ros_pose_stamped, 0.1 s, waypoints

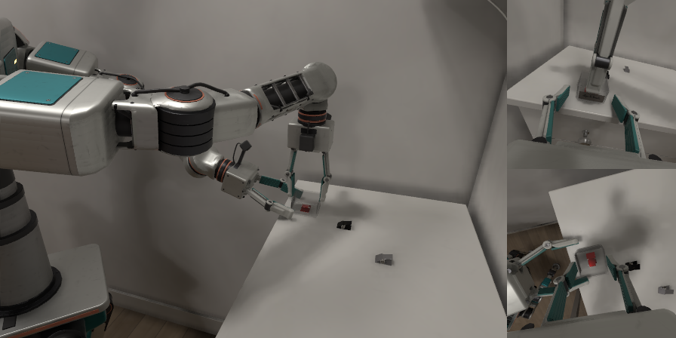R 734 -315 55, 0 0 -100, 71 -71 0, 66. L 708 -292 17, 67 -67 -31, -71 -71 0, 95. Camera 264 -975 485, 40 82 -42, 90 -44 0
right_pose: {position: {x: 0.7340, y: -0.3154, z: 0.0549}, orientation: {x: 0.924, y: 0.382, z: 0.000, w: 0.001}}
right_gripper: {position: 0.0664}
left_pose: {position: {x: 0.7080, y: -0.2919, z: 0.0174}, orientation: {x: 0.748, y: -0.308, z: 0.543, w: 0.226}}
left_gripper: {position: 0.0951}

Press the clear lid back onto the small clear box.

right_pose: {position: {x: 0.7338, y: -0.3152, z: 0.0547}, orientation: {x: 0.926, y: 0.377, z: 0.001, w: 0.001}}
right_gripper: {position: 0.0615}
left_pose: {position: {x: 0.6940, y: -0.2773, z: 0.0253}, orientation: {x: 0.747, y: -0.309, z: 0.545, w: 0.224}}
